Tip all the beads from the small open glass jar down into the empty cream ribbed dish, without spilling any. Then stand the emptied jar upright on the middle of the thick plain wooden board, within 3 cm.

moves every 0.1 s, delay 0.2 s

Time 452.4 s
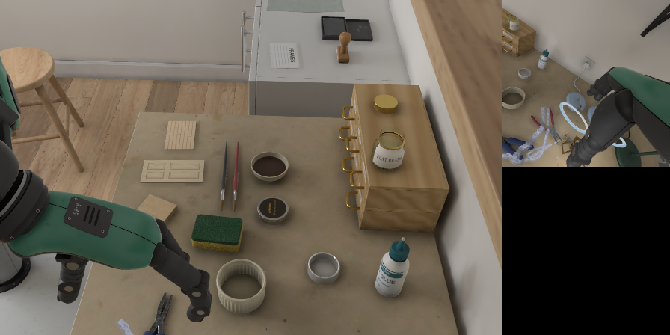C544 R469623327500600500600500495119t521486652i530630654m506630655

hold
R502501502501500500500t500506501i500494501m500494500
R506503506502501499500t500511501i500489501m500488500
R512505512504502498500t500507502i500495501m500496500
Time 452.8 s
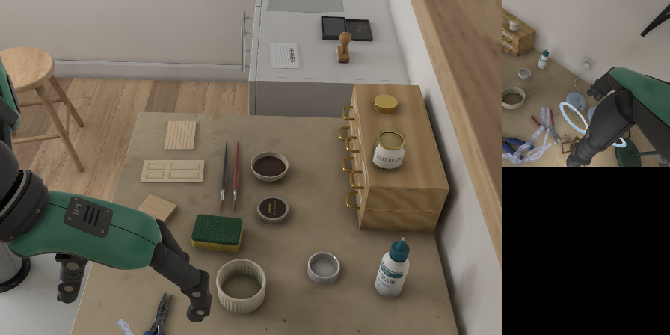C544 R469623327500600500600500495119t521487652i530629654m506630655

R519508518507503497500t500518503i500489502m500493500
R525512524510504495500t500503500i500498500m500497500
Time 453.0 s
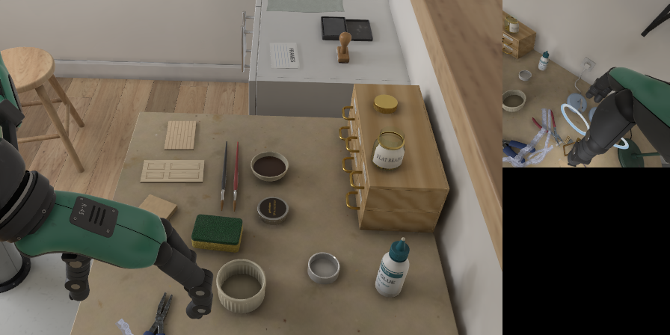C544 R471624329501600502600499494106t521495653i530621655m506622655

R529515529512505494500t500509501i500494501m500495500
R532516532513506494500t501519500i500488501m500493500
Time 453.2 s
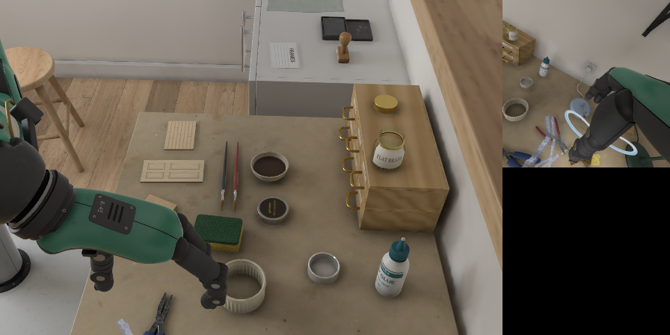C544 R476626334504600509600497491097t521502655i530617656m506620655

R533516533513506494500t500495499i500504499m500499500
R533516533513506494500t500503500i500498500m500497500
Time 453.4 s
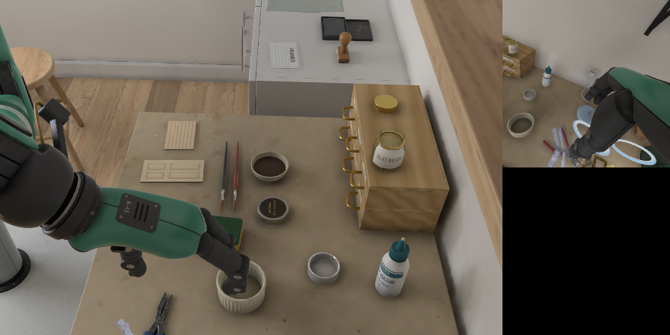C544 R483630341509598518599494487092t521504655i530615656m506618655

R532517533514506494500t500485498i500508498m500504500
R532517533514506493500t500492498m500503500
